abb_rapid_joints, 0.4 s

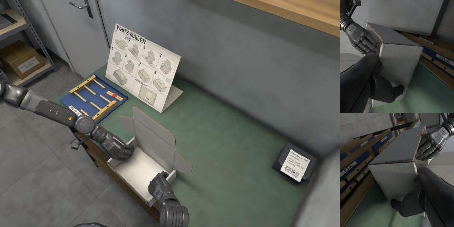R joints 37 42 -28 102 75 -66 -76, 524 -186 27, 58 5 -81, -8 100 1, 6, tips 14 37 123, 21 59 124, 4 56 126, -13 57 121, -28 57 109. L joints 113 25 -137 95 -11 11 61, 530 34 31, 55 -14 -83, 30 95 4, 5, tips 15 -36 124, 21 -58 125, 4 -54 126, -12 -52 121, -28 -51 109. Torso joints 267. Base. Camera 332 -366 862, 46 38 -81, 64 -77 0
T_ROB_R: MoveAbsJ [37.1,41.5,-27.9,102.4,74.6,-66.1,-76.1], vmax, fine, tool0;
T_ROB_R: g_MoveTo 6.1;
T_ROB_R: Set_thumb [13.8,36.5,123.2];
T_ROB_R: Set_index [20.7,59.2,123.7];
T_ROB_R: Set_middle [4.3,56.1,125.6];
T_ROB_R: Set_ring [-12.9,56.8,120.9];
T_ROB_R: Set_little [-27.9,57.3,108.8];
T_ROB_L: MoveAbsJ [113.2,25.0,-136.9,95.1,-11.5,11.4,61.2], vmax, fine, tool0;
T_ROB_L: g_MoveTo 4.8;
T_ROB_L: Set_thumb [14.9,-36.0,123.9];
T_ROB_L: Set_index [21.3,-58.0,125.3];
T_ROB_L: Set_middle [3.6,-53.5,126.3];
T_ROB_L: Set_ring [-12.3,-51.8,120.7];
T_ROB_L: Set_little [-27.9,-51.4,109.3];
Set_torso [267.0];
Set_base [0.0,0.0,0.0];

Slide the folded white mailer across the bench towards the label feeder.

T_ROB_R: MoveAbsJ [41.4,38.4,-30.8,99.0,71.5,-67.7,-76.6], vmax, fine, tool0;
T_ROB_R: g_MoveTo 0.4;
T_ROB_R: Set_thumb [15.8,44.5,121.2];
T_ROB_R: Set_index [20.7,58.2,123.6];
T_ROB_R: Set_middle [4.3,51.1,123.6];
T_ROB_R: Set_ring [-12.4,56.2,120.5];
T_ROB_R: Set_little [-28.0,57.2,108.8];
T_ROB_L: MoveAbsJ [112.0,26.5,-135.7,91.8,-12.2,14.5,59.3], vmax, fine, tool0;
T_ROB_L: g_MoveTo 0.3;
T_ROB_L: Set_thumb [15.9,-46.0,120.8];
T_ROB_L: Set_index [21.1,-51.9,123.0];
T_ROB_L: Set_middle [4.1,-48.2,124.0];
T_ROB_L: Set_ring [-12.2,-51.7,120.7];
